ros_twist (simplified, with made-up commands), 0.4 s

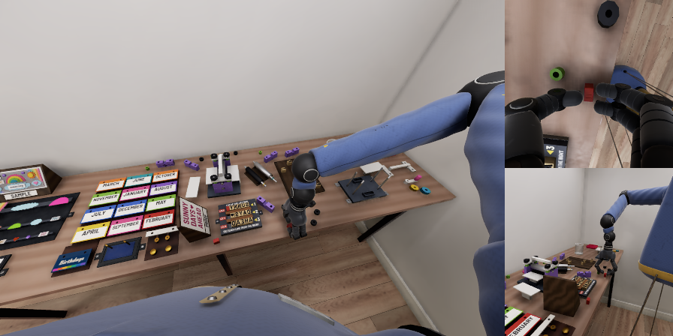R 471 -99 23, 0 -1 -100, -88 -48 1, 18, tips 0 -21 158, 15 19 160, -15 19 160. Base. Camera 135 10 756, 66 12 -74, 18 -98 0

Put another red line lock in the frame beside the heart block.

twist: {linear: {x: 0.000, y: -0.001, z: -0.004}, angular: {x: 0.00, y: 0.00, z: 0.00}}
gripper: {position: 0.017}
thumb: {thumb_x: 0.000, thumb_y: 0.004, thumb_z: -0.002}
index: {index_x: 0.000, index_y: 0.000, index_z: 0.000}
middle: {middle_x: 0.000, middle_y: -0.004, middle_z: 0.000}
cmd_vel: {linear: {x: 0.000, y: 0.000}, angular: {z: 0.000}}
